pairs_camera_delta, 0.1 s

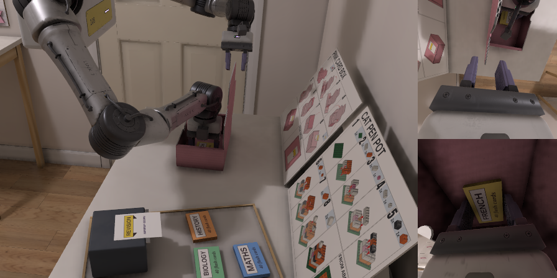R -15 29 1245, -3 86 51, 99 11 -11, 61. L 83 -227 1290, -7 99 8, -99 -8 13, 36. Base. Camera 1473, 3 -86 -51

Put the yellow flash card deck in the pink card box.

R: position x=+0 y=+0 z=+0 grip=+5 | base forward=+0 left=+0 turn_left=+0.0
